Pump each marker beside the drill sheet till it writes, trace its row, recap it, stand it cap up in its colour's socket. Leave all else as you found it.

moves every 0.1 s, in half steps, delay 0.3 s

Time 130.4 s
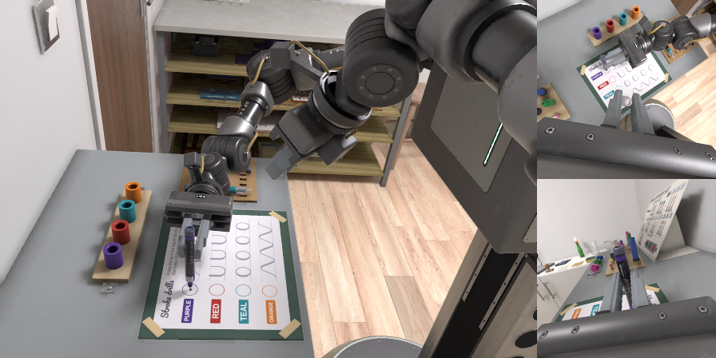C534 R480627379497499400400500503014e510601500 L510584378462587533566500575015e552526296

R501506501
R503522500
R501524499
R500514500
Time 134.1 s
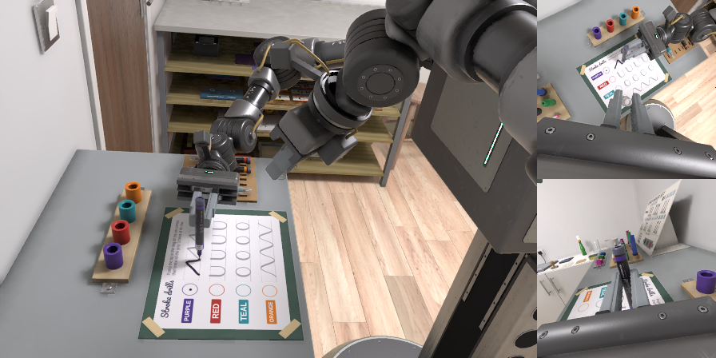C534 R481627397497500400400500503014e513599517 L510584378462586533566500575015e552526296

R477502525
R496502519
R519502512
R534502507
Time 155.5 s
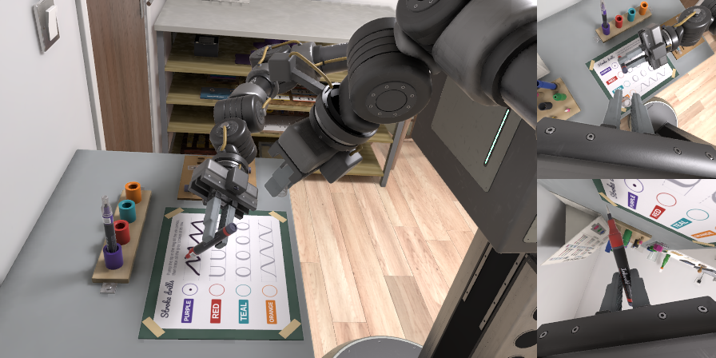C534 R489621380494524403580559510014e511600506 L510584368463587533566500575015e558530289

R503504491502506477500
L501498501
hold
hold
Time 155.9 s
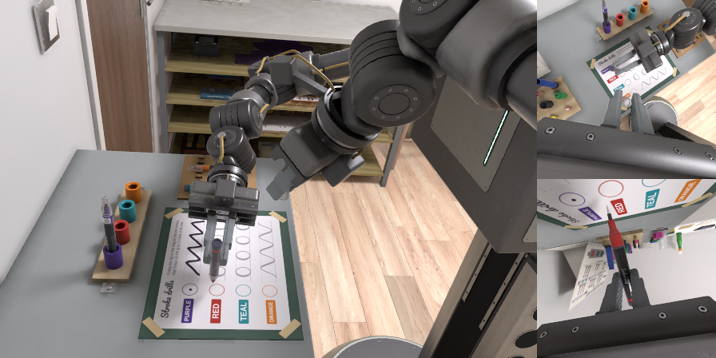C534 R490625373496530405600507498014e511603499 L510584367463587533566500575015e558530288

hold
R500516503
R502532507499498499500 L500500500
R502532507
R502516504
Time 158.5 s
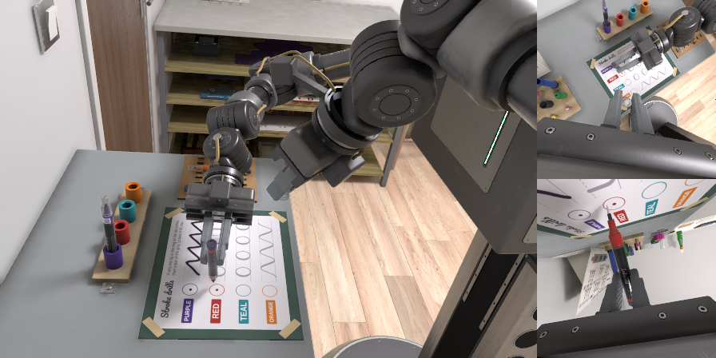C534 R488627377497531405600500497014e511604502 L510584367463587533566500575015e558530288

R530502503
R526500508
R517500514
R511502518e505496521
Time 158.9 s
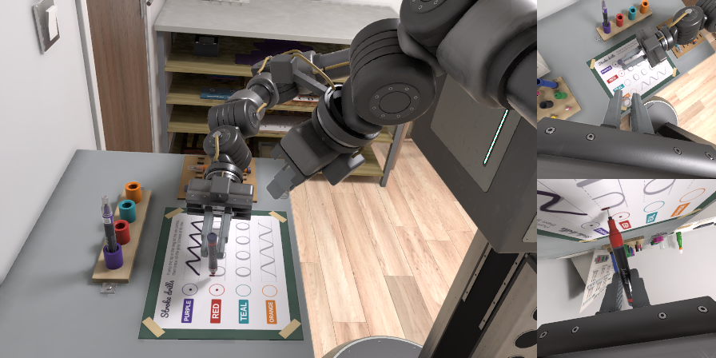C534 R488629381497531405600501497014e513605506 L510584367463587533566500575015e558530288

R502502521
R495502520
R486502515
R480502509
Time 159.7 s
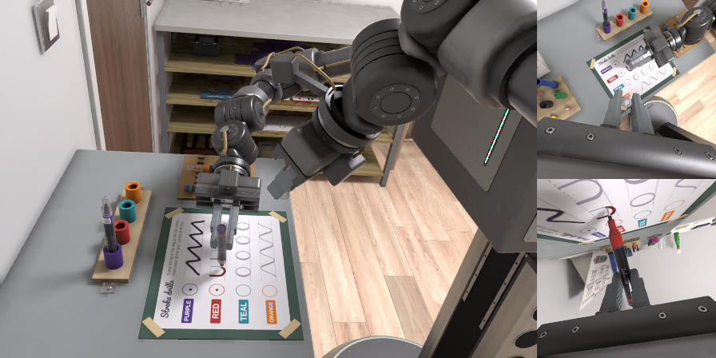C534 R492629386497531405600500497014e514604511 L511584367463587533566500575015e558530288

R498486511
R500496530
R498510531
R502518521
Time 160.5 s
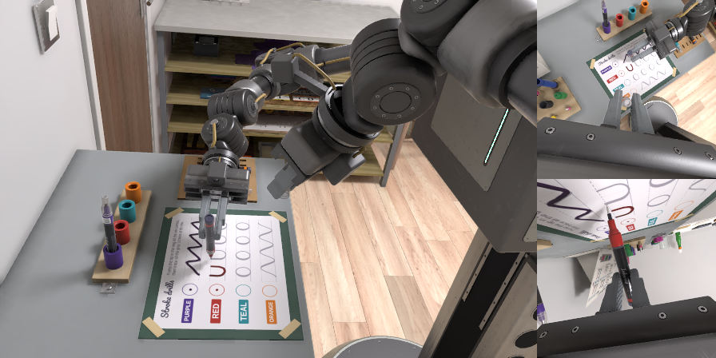C534 R486628391497531405600500497014e514603514 L510584368463587533566500575015e558530288

R517502514
R511502518
R502502521e503492520
R495502520
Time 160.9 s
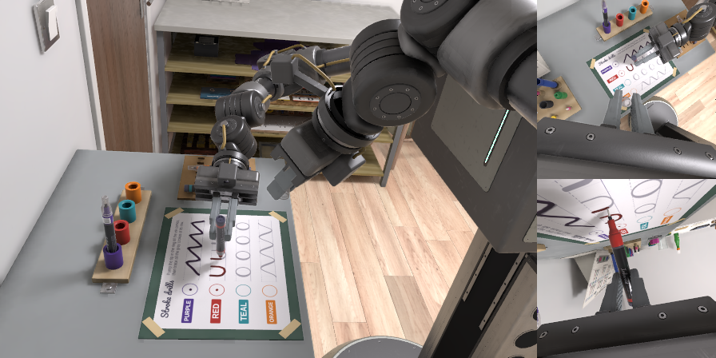C534 R491629391497531405600501497014e516605516 L510584367463587533566500575015e558530288

R486502515
R479502511
R470502505
R467500500
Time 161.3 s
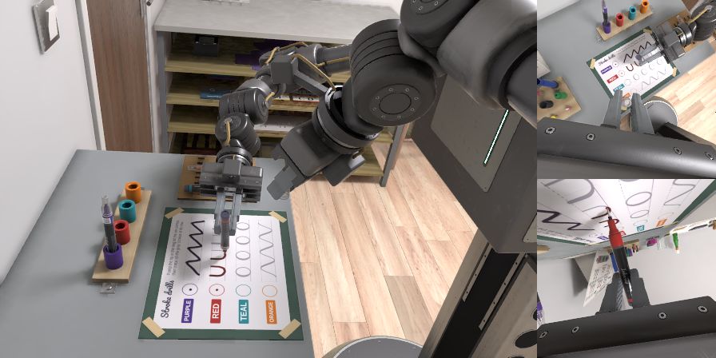C534 R492629395497531405600500497014e517604520 L510584367463587533566500575015e558530288

R477492495
R489484498
R496486513
R498494528
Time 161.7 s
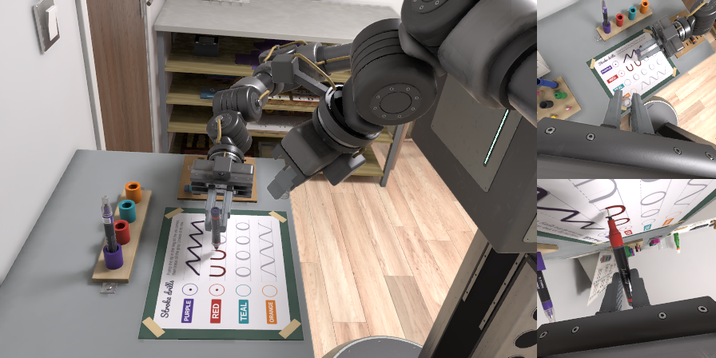C534 R488629396498531405600500497014e516603519 L511584367463587533566500575015e558530288

R498502526
R499502513
hold
hold
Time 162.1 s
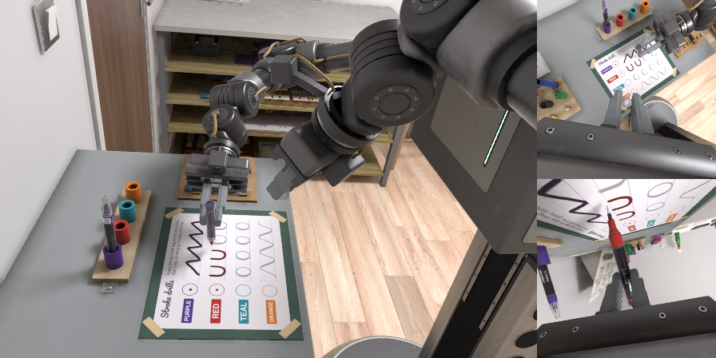C534 R486627398497531405600500497014e516601521 L510584367463587533566500575015e558530288

hold
R502508504
R503516508
R514516508
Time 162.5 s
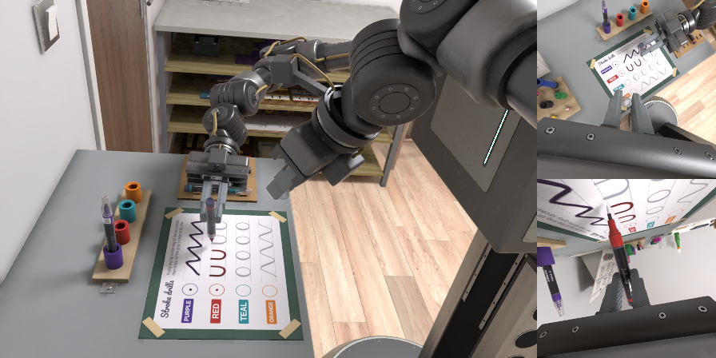C534 R486627400497531405600500497014e517601522 L510584367463587533566500575015e558530288

R526506505
R531502505
R526502508
R517502514
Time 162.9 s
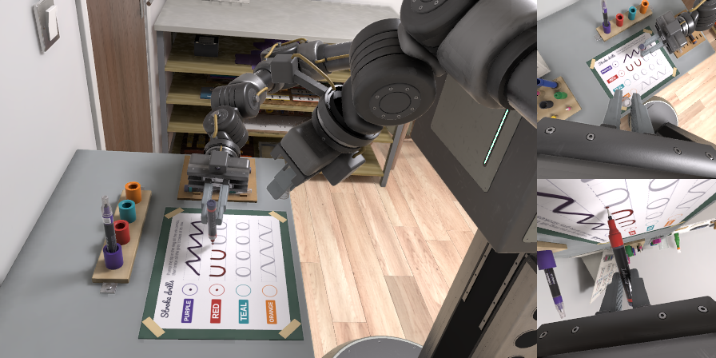C534 R486629401497531405600500497014e517602523 L510584367463587533566500575015e558530288

R511502518
R502502521
R494502521
R485502516
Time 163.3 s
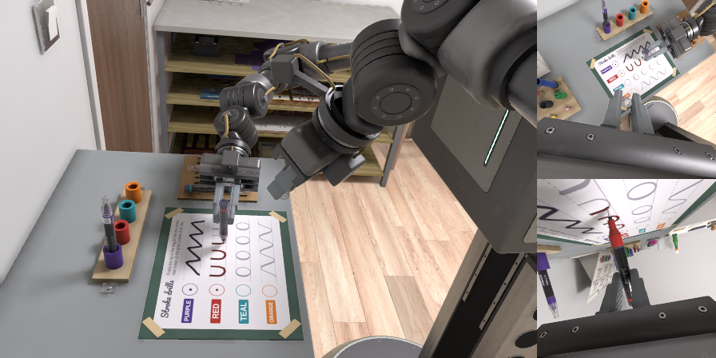C534 R491629402497531405600501497014e519603526 L510584367463587533566500575015e558530288

R479502511e496488502
R472502504
R467500500
R476492497
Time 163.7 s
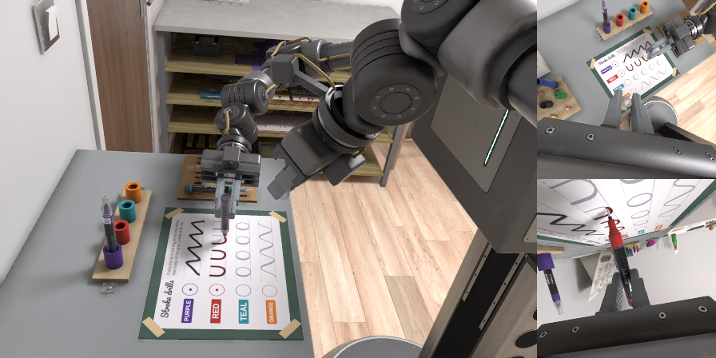C534 R491629406497531405600500497014e521603528 L511584367463587533566500575015e558530288

R489484498
R496488513
R498498528
R500510530
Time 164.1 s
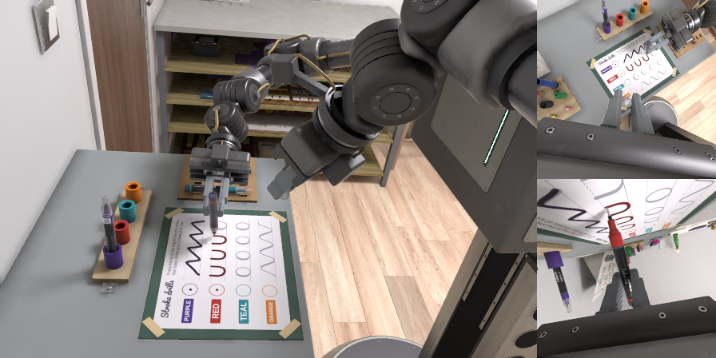C534 R486628406498531405600500497014e519600527 L510584367463587533566500575015e558530288

R502516521
R514514508
R526508502
R530502503
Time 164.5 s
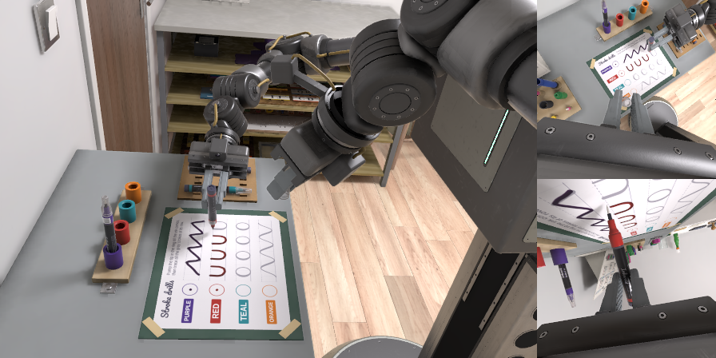C534 R485628410497531405600500497014e520600530 L510584367463587533566500575015e558530288

R526500508
R519502515
R511502518
R502502521
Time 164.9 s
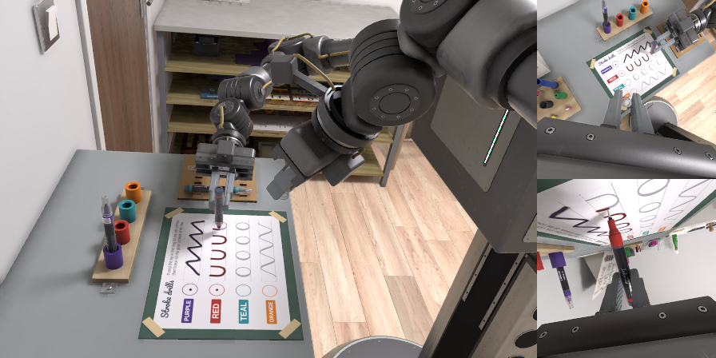C534 R489629411497531405600501497014e522601532 L510584367463587533566500575015e558530288

R495502520
R488502516
R479502511
R470502505
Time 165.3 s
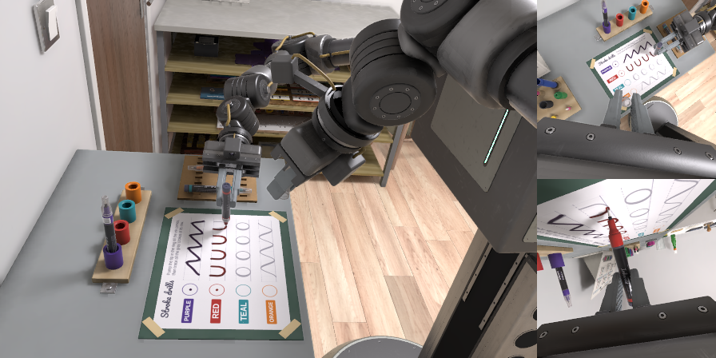C534 R491629414497531405600501497014e524601535 L510584367463587533566500575015e558530288

R466500498
R474492495
R487484493
R497486497
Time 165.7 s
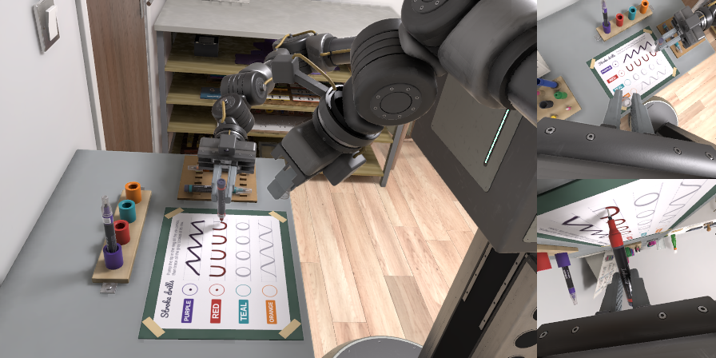C534 R489629417498531405600500497014e524600536 L511584367463587533566500575015e558530288

R501492499
hold
hold
hold
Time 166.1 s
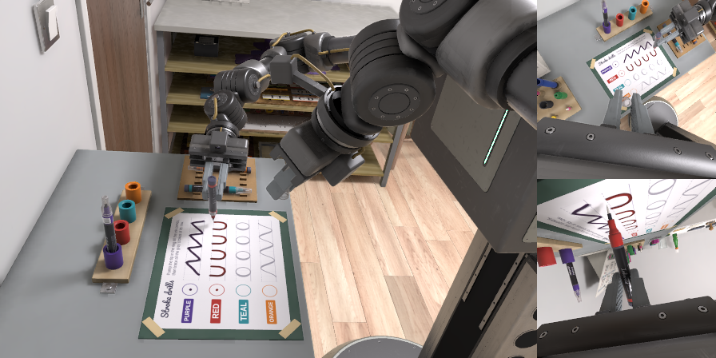C534 R485627416497531405600500497014e522599534 L510584367463587533566500575015e558530288

R499498499499498513500e499492501
R499494499498494528500
R499488499496488554500
R500484497495482575500 L500500503
R501478496496478595500 L493500510
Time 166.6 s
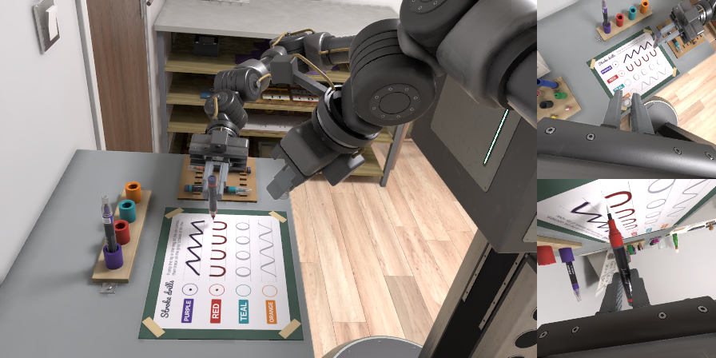C534 R485627416497531405600501497014e522598534 L510584367463587533566500575015e558530288

R500476494495476602500 L488500522
R500478494494474606500e497488503 L476502540
R498478496494474606500 L468502558
R500478497495476608500 L461502571
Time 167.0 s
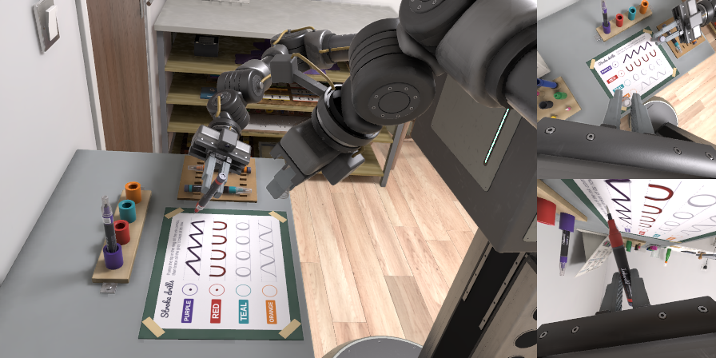C534 R484623415494526404587548508014e523597535 L510584368463587533566500575015e557530289

R500480497495478608500 L460502575501500501500
R501484496494482609500 L459502574
R501488496495486608500e496492499 L460502572e458490568
R500490494495490611500 L459502574
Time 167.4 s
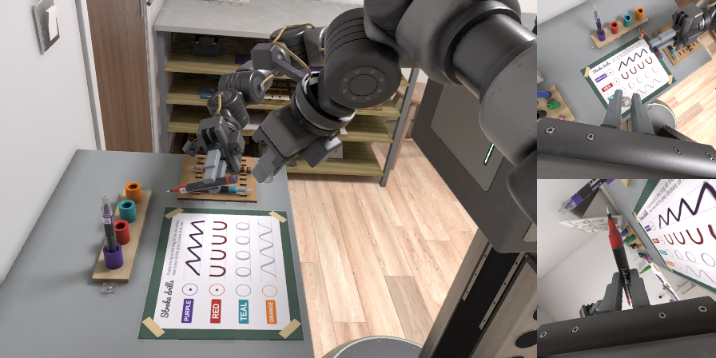C534 R484619414495518402531594516014e522595536 L504585378463587533566500575015e549528298

R498492496495490611500 L459500574
R500494497494492609500 L459502574
R501494496494492609500 L459502574
R501494496495492605500 L460502572
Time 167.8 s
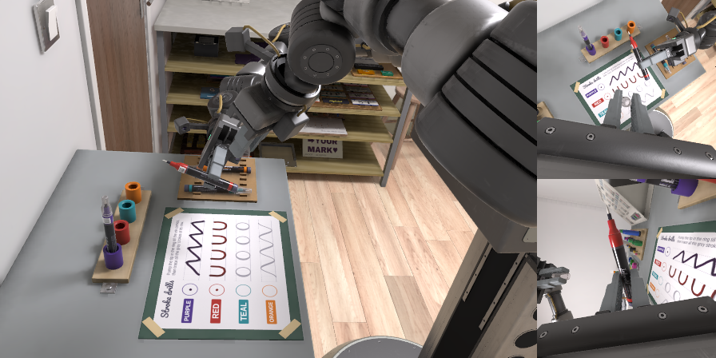C534 R484616413494511401456589513014e521593536 L496585393463587533566500575015e540526312

R501494496496492595500e490488490 L463500566
R503494497497494571500 L472500550
R503496497497496547500 L483500533
R501498499498498523500 L493500516
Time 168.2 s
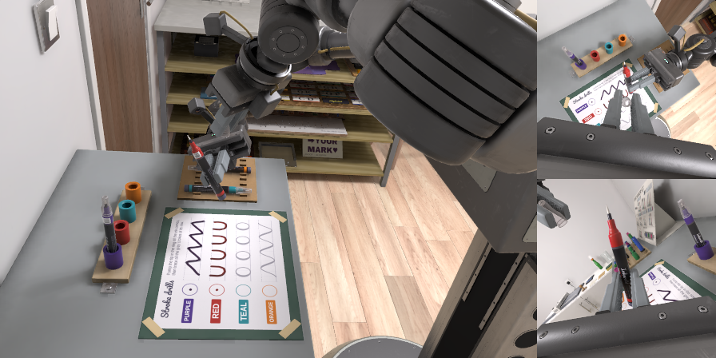C534 R484615412495503400407536506014e521594535 L488586407463587533566500575015e533526327

L499500504
R501500499500500503500
hold
R500500500
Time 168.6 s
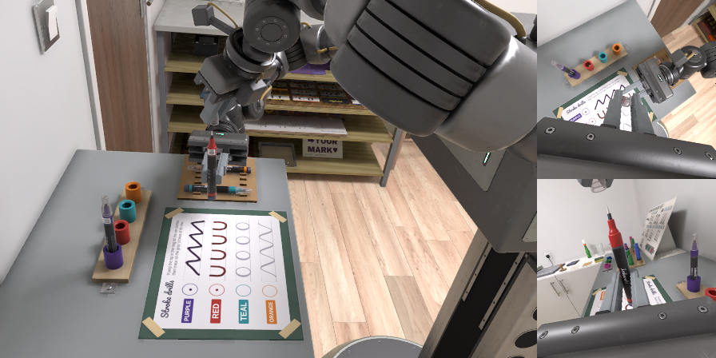C534 R484614412497500400400501503014e520593533 L483586415463587533566500575015e530527335

hold
L500506500
L500520497
L500532497e494516495
L499538499e493518493
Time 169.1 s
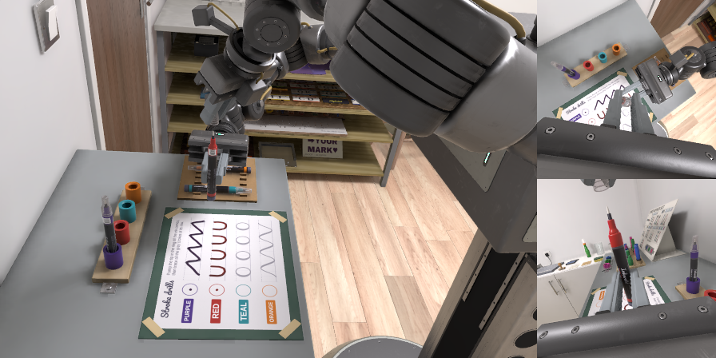C534 R484614412497500400400499503014e520593533 L483586415463587533566500575015e530527335

L500536500e493518496
L500532500
L501524499
R501494499 L500520500
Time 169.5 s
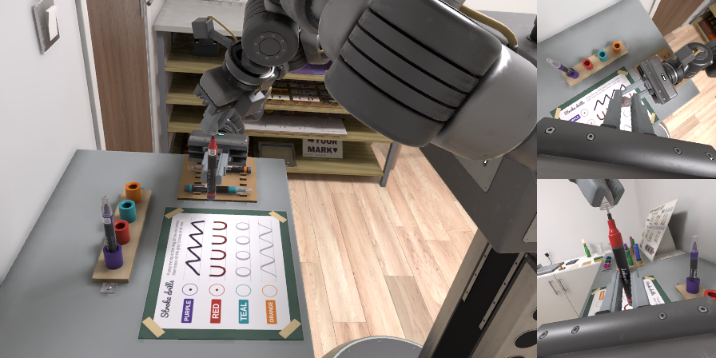C534 R484614412497500400400499503014e520593533 L483591415463587533566500575015e529529334

R501490499499500499500 L500518500
R501486499497500500500 L500516500
R500480497496500502500 L501520499
R500474497494500503500 L501524499
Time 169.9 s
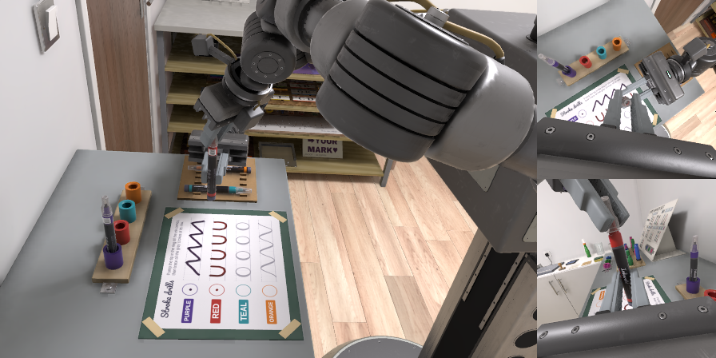C534 R484614412497500400400500503014e520593533 L483597415463587533566500575015e528533334

R498474496493500502500 L500526500
L500528500
hold
R501474496 L503528500
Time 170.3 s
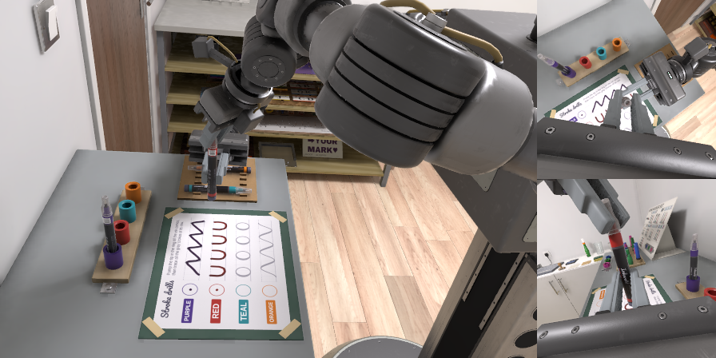C534 R485615412497501400400500503014e520592534 L483597415462586534566500575015e527533333

hold
L503526500
R498480496494498503500 L500518500
R499488499 L500508500
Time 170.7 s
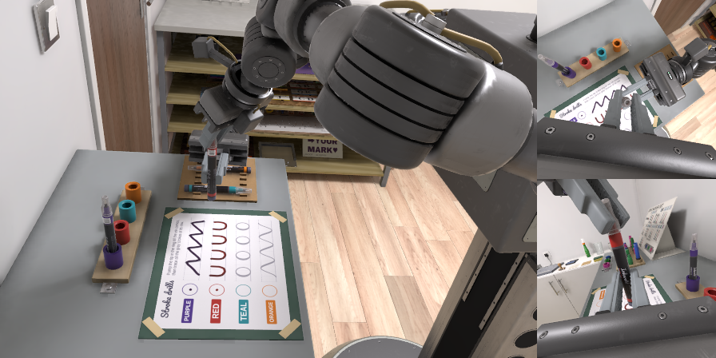C534 R484615412497501400400501503014e520593534 L483597415462586534566500575015e527533333

R499496499497500503500 L500498500
R500502500500500500500 L503492500
L501492501
R501508501 L501494501
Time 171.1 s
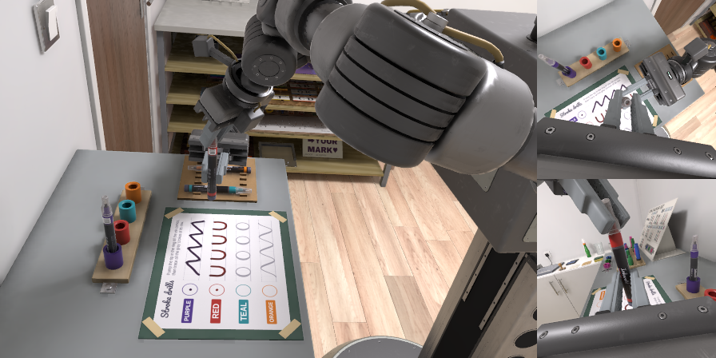C534 R485614412497500400400500503014e520593533 L483596415462586534566500575015e528533334

hold
hold
R501510501503500500516 L500502500
R500510503 L501508499
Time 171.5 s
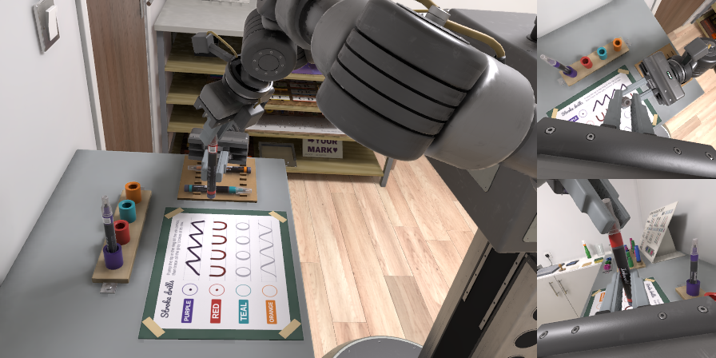C534 R484613412497499400400499503014e520593533 L483595415462587533566500575015e528532334

R500510508 L501510499
R501506517501500499500
R501506531507502496500
R500506541515504490500 L497498500
R494508544529508481500 L489502498
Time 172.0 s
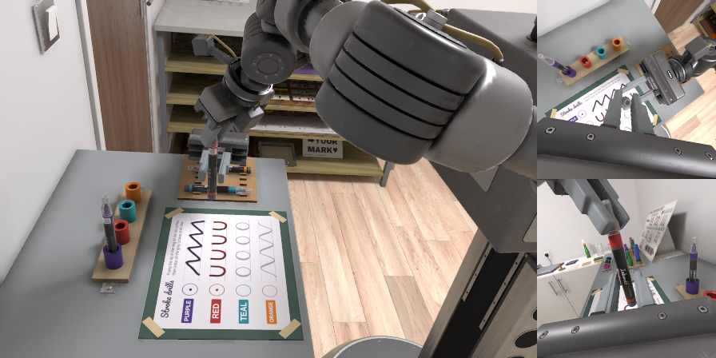C534 R484614412497499400400499503029e520593534 L483597415463587533566500575015e527533334

R490510540542510473500 L471506492
R487514537551514469500 L444512483e496512502
R487514534554516466500 L423516477e493516504
R488514536558516464500 L407520473e491518513
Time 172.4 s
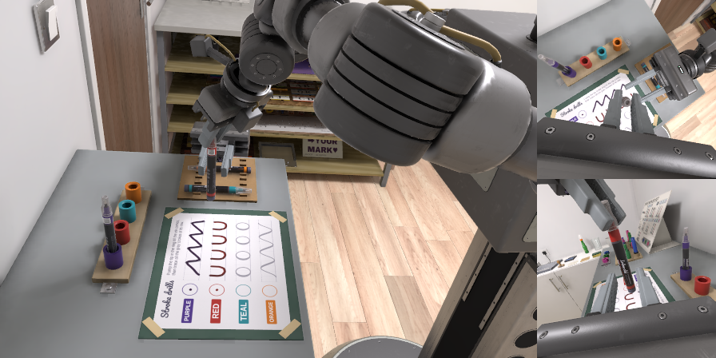C534 R484615419495506400400504505030e522588540 L483597415463587533566500575015e527533334

R490514537557518463500 L401520474
R490518537555526464500 L403520475
R491524536553534464500 L412520480
R491528536550544467500 L425518487
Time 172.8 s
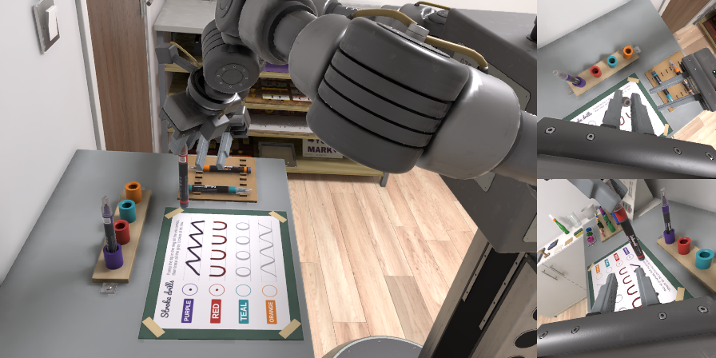C534 R482618427491545411405524521030e521571541 L469600411463587533567500575015e526536336

R491532536548552469500e472440439 L435516494
R494534536547556470500e471448429 L453512497
R495534534547558470500e469452419 L469508498
R497534535546560472500e470460412 L483502498
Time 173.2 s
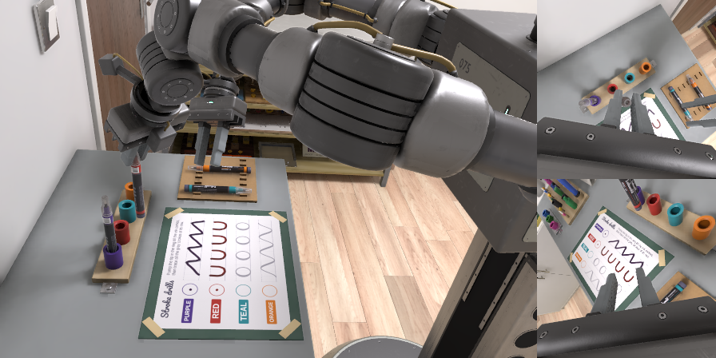C534 R480622434489575435421533552030e516557534 L451604407463587533567500575015e523541343

R498532534546558472500
R500528533544554473500
R501526528540550475500
R502520521529538481500
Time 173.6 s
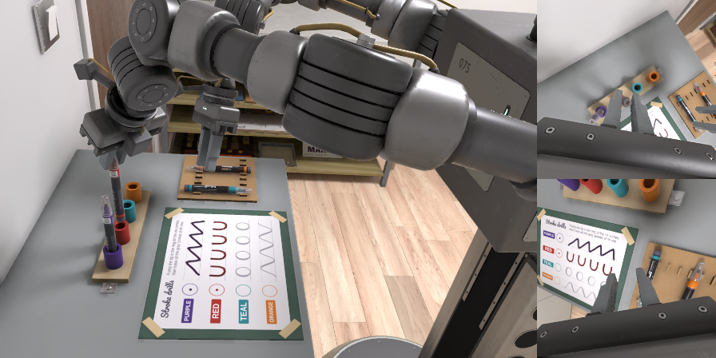C534 R478629442487594467455524586030e510548519 L444606407463587533566500575015e522543350

R503514514519524488500e493492449
R502506507510512495500
R500500503504504498500
hold
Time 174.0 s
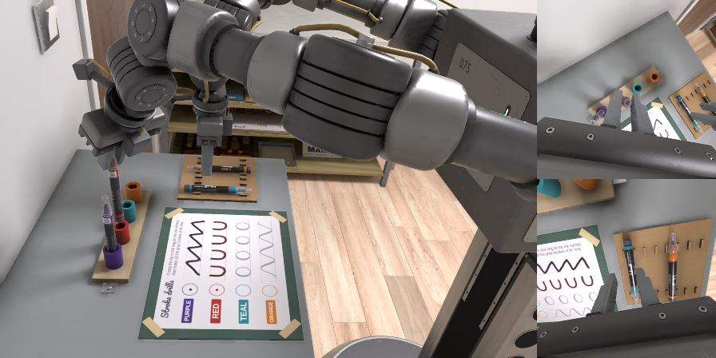C534 R478634447498600496489504599030e506546502 L443606406463587533566500575015e522543350

hold
hold
R501510499 L501506499
R501522499 L501510499
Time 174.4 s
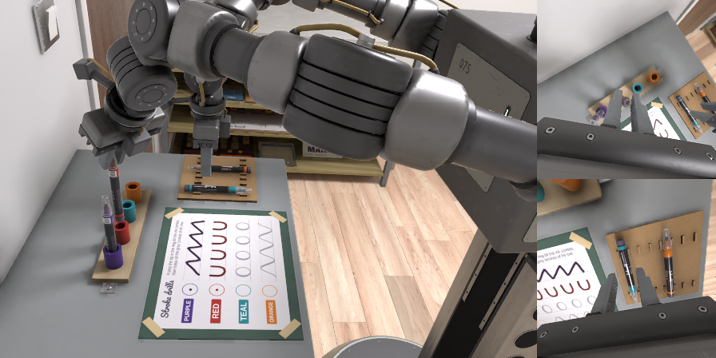C534 R478634449500600500495500600030e506544499 L443606407463587533566500575015e522543350

R501540499 L500518500
R499550499 L500524500
R500552500 L500532500
R500544500 L500534500
R500530500 L500532500
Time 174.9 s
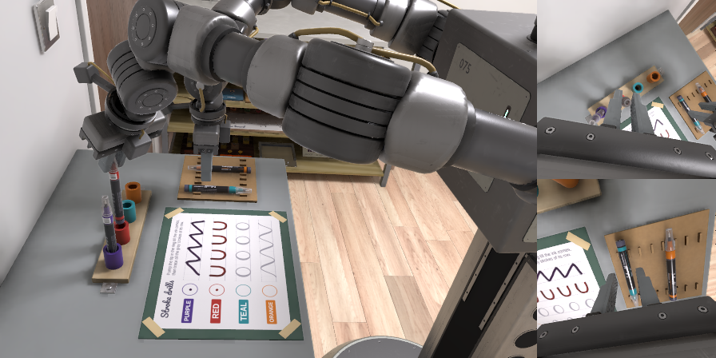C534 R479638448500600500494500600030e505547498 L444607406463587533566500575015e521544349

R500518500500498500470 L501532501
L500524500
L500516500
L501506499
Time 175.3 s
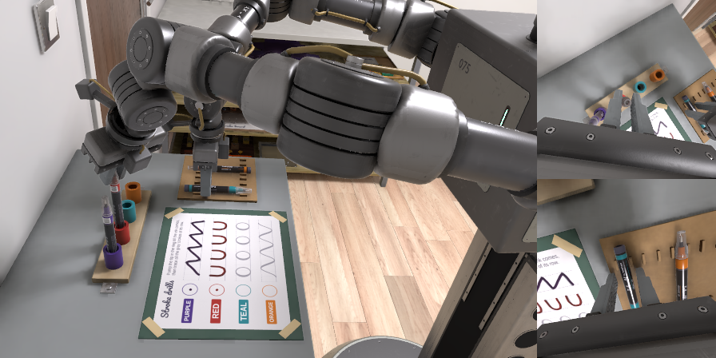C534 R478647448500600500494500600030e504553498 L443614406463587533566500575015e520549349

hold
hold
hold
hold
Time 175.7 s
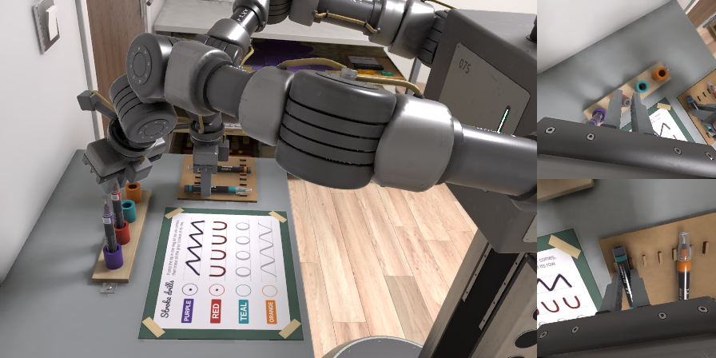C534 R478648448500600500493500600014e504554497 L443618406463587533566500575015e520551348

hold
R501492499 L500500500500500500516
R501480499499502499500
R503462494496506496500
R505452491490510490500
R509446478481520479500 L501498501
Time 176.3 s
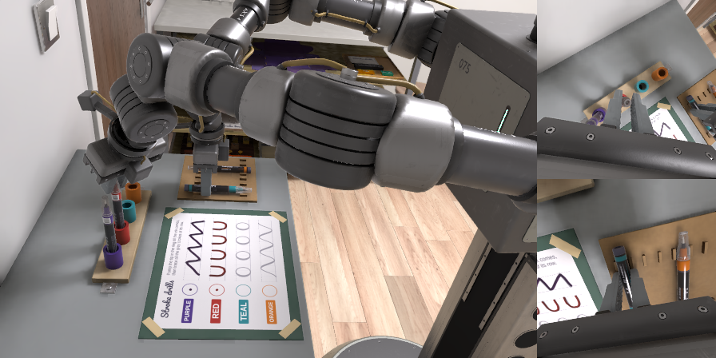C534 R478648448500600500493500600014e504553497 L443618406463587533566500575019e520551348

R513444468471530470500
R514444458465538462500 L500488500
R515446454460542457500 L500478500
R514448453457544455500 L503456500
